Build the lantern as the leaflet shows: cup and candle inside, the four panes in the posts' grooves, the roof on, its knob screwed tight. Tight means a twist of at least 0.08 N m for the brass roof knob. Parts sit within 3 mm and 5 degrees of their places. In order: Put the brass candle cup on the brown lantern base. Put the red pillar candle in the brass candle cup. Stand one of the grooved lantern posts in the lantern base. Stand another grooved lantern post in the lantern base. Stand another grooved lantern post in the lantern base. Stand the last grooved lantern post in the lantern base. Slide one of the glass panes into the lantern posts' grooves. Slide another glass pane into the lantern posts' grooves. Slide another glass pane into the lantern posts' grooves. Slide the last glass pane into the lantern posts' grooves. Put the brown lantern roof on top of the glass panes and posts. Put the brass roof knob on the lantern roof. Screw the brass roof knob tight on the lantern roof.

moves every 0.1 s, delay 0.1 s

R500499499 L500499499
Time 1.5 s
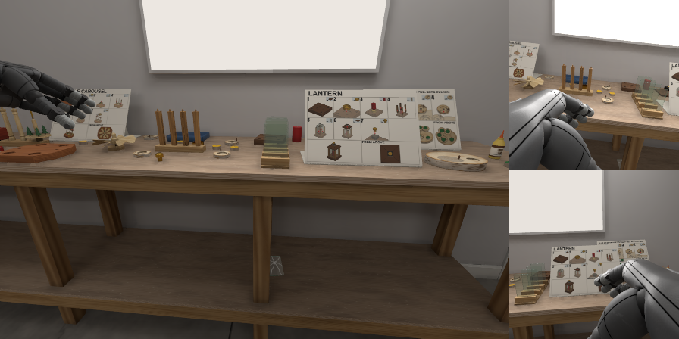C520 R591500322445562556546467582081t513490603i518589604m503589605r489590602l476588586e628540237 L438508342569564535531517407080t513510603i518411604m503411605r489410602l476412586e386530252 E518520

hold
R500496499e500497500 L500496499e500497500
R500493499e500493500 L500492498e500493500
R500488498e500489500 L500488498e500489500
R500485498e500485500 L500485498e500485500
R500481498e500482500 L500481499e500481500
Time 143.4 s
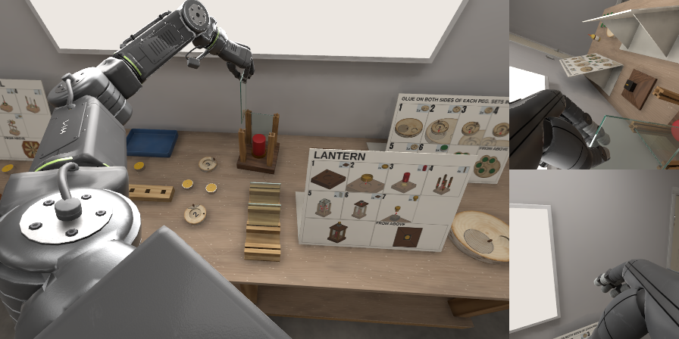C551 R617490291468562571572467561081t513490603i518589604m503589605r489590602l476588586e623530198 L494591413513591539402505519000t513469604i520458606m506458606r491464548l482465543e433562338 E539551

hold
L500498497
hold
hold
hold
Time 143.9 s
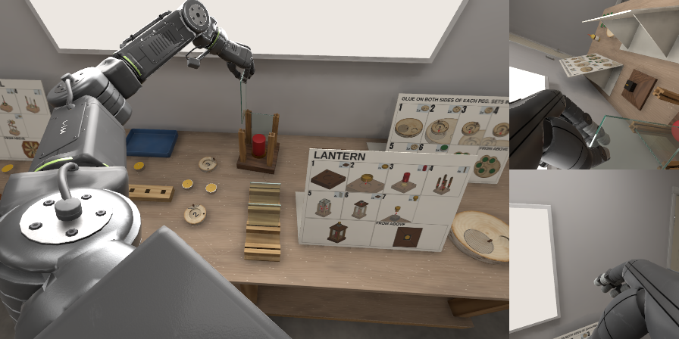C551 R617490291468562571572467561081t513490603i518589604m503589605r489590602l476588586e623530198 L495591413513591539402505519000t513469604i520458606m506458606r491464548l482465543e433561338 E539551

L500503498501502499500
L500507497502505498500m499505497
L500508497502505498500
L500507497502504499500
L500505498
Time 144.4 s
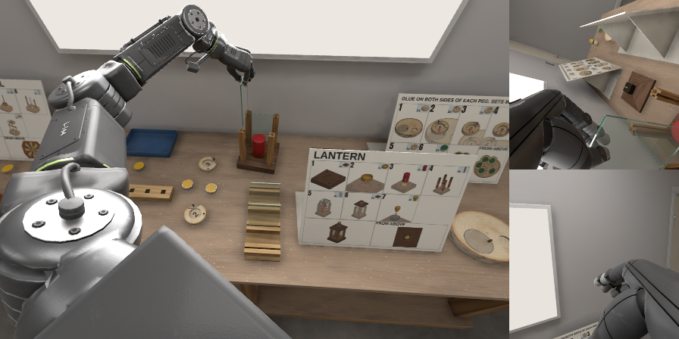C551 R617490291468562571572467561081t513490603i518589604m503589605r489590602l476588586e623530198 L495594413516590540403507524000t513470604i520458606m505458606r491464548l482465543e432563338 E539551

L500504498
L500503498
L500502498
L500501498
hold
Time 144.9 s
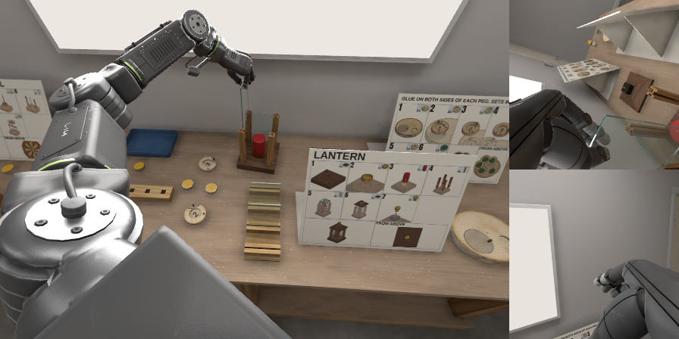C551 R617490291468562571572467561081t513490603i518589604m503589605r489590602l476588586e623530198 L495596413517590540403507525000t513470604i520458606m505458606r491464548l482465543e432563338 E539551

hold
hold
L499500498
L498501497500501500500
L498503496e499498500
L498504497500501500500
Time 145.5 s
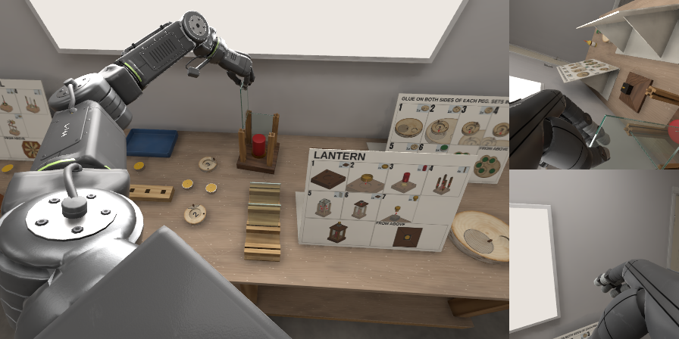C551 R617490291468562571572467561081t513490603i518589604m503589605r489590602l476588586e623530198 L495597412517590540404507526000t513470604i520458606m505458606r491464548l482465543e432564337 E539551

L499505497
L499505498
L500506498
L500505499
L500504498
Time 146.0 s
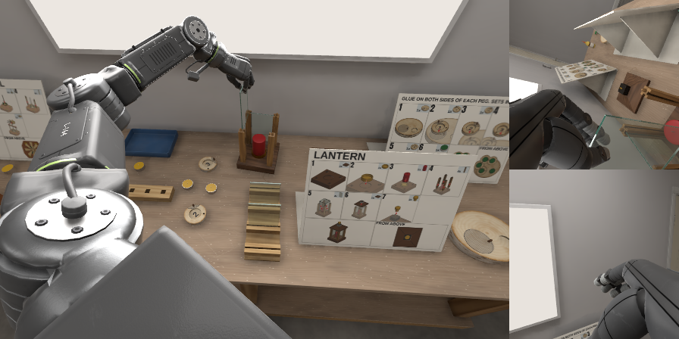C551 R617490291468562571572467561081t513490603i518589604m503589605r489590602l476588586e623530198 L495600412517590540404507526000t513470604i520458606m505458606r491464548l482465543e432564337 E539551

hold
hold
hold
L499512499
L500525500
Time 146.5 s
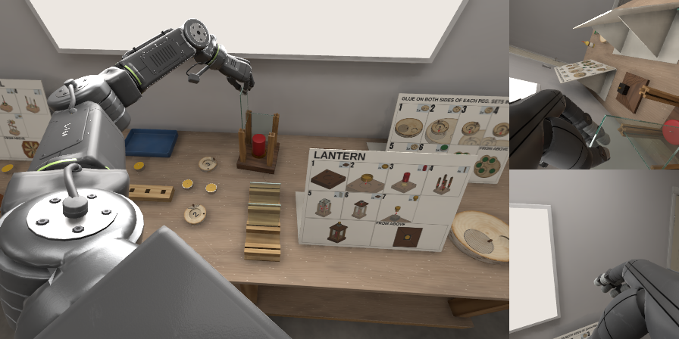C551 R617490291468562571572467561081t513490603i518589604m503589605r489590602l476588586e623530198 L495600412517590540404507526000t513470604i520458606m505458606r491464548l482465543e432564337 E539551

L500537500
L501542500
L500544500500501501500
L500544500
L500542499500500501500
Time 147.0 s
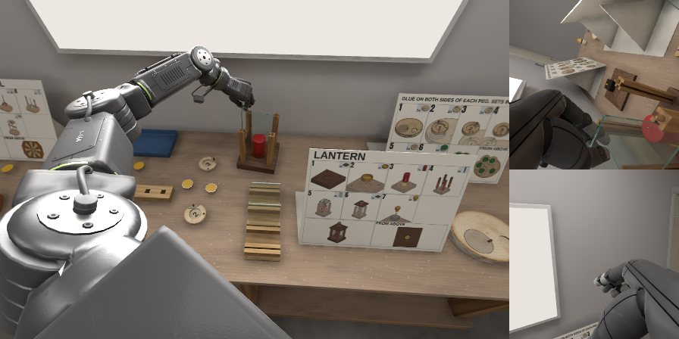C551 R617490291468562571572467561081t513490603i518589604m503589605r489590602l476588586e623530198 L495620413517590539404506527000t513470604i520458606m505458606r491464548l482465543e436572337 E539551

L500539499
L500530499
L500520499500500500500
L500512498
L500508498
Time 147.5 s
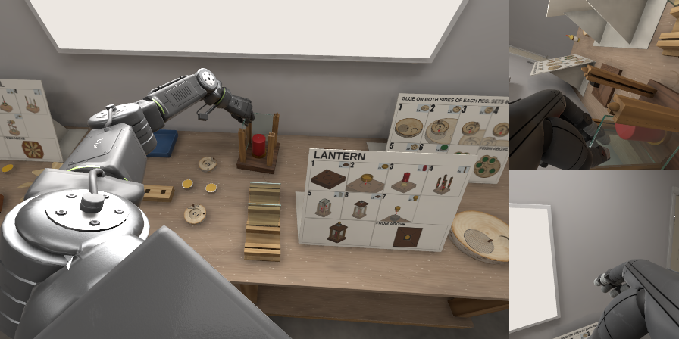C551 R617490291468562571572467561081t513490603i518589604m503589605r489590602l476588586e623530198 L495633413517591539404506527000t513470604i520458606m505458606r491464548l482465543e441578337 E539551

hold
hold
hold
hold
hold
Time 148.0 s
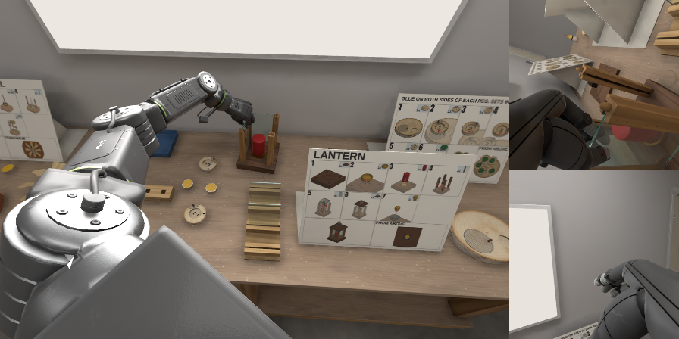C551 R617490291468562572572467561081t513490603i518589604m503589605r489590602l476588586e623530198 L495634413517591539404506527000t513469604i520458606m505458606r491464548l482465543e441578337 E539551

Lt500495498i499501499m500502499
Lt500501500i500499500m500500501
Lm500499500
Lt500501500i500497501m500498500
Lt500501500i500496501m500497500
Lt500502500i501492502m500497500
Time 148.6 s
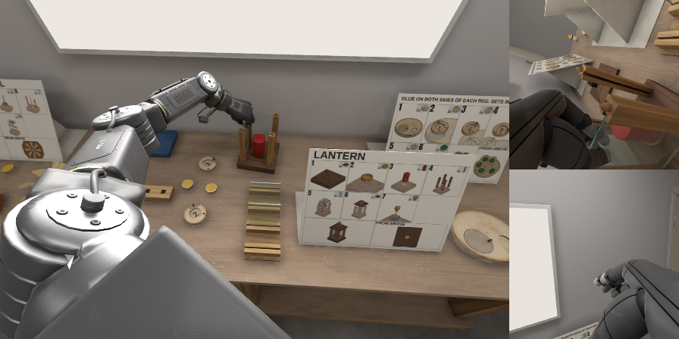C551 R617490291468562571572467561081t513490603i518589604m503589605r489590602l476588586e623530198 L495634413517591539404506527001t513472605i520458606m505457606r491464548l482465543e441578337 E539551

Lt500508500i500488500m500489500r500500501l500500501
Lt500507500r500500503l500500503
Lt500504500i500491499m500491499r500501503l500501503
Lt500499500i500497499r501503504l501502505
Lr500502503l501502503
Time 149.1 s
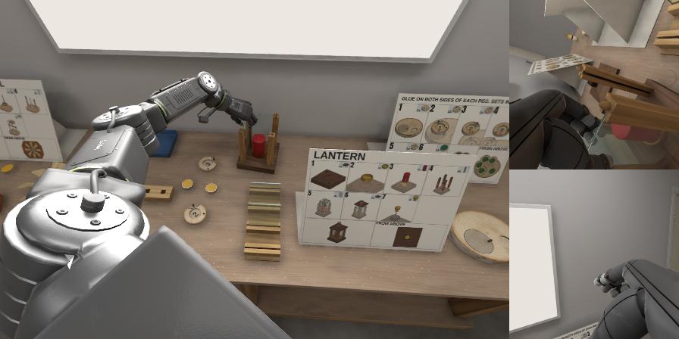C551 R617490291468562571572467561081t513490603i518589604m503589605r489590602l476588586e623530198 L495634413517591539404506527020t512478605i520445606m505446605r491465551l482466546e441578337 E539551

Lr500501503
Ll500500502
Ll500500501
Lr500500501l500500501
hold
Lr500499501
hold
L499494496e496494501
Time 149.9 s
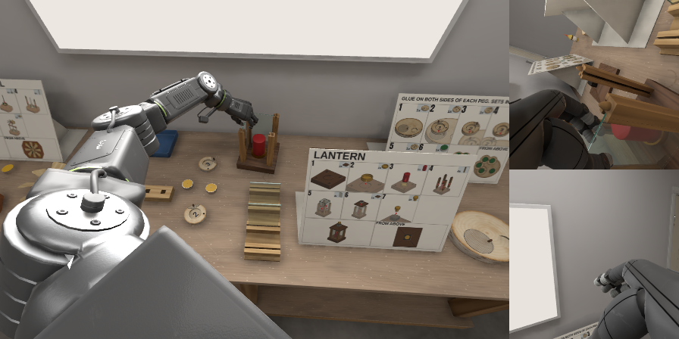C551 R617490291468562571572467561081t513490603i518589604m503589605r489590602l476588586e623530198 L495635413517591539404506527019t513476605i520445605m505444605r492466555l482467550e441578337 E539551

L497483491500501500500
L496472482500504500500t500502500i500498500m500499501
L497465473500509501500
L499464466500515501500m500499500
L501468462500519501500
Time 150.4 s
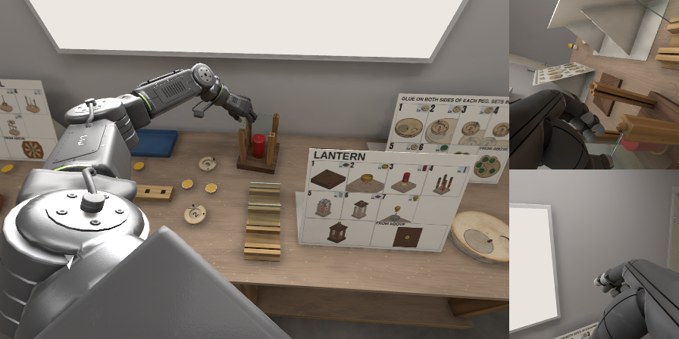C551 R617490291468562571572467561081t513490603i518589604m503589605r489590602l476588586e623530198 L494623405519591538407505535022t512478605i520443605m505443606r492466555l482467550e431572335 E539551

L503477459500521500500
L504486458499522500500
L504493457499523500500
L503496457500523501500
L503499456500523501500
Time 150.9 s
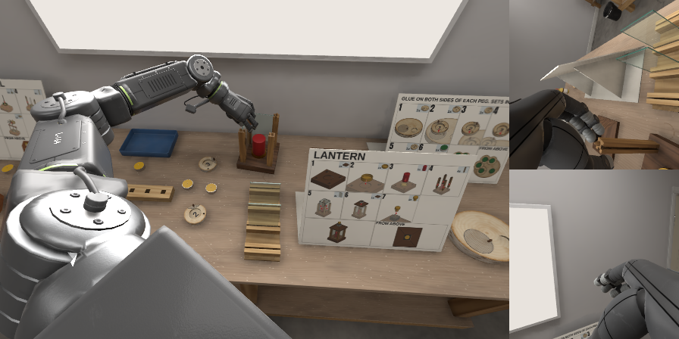C551 R617490291468562571572467561081t513490603i518589604m503589605r489590602l476588586e623530198 L496617387529591530423503564022t512478605i520443605m505443605r492466555l482467550e423567332 E539551

L503499456500523501500
L504499456499523500500
L504499457500523500500
L504499457500522501500
L504500457500522501500
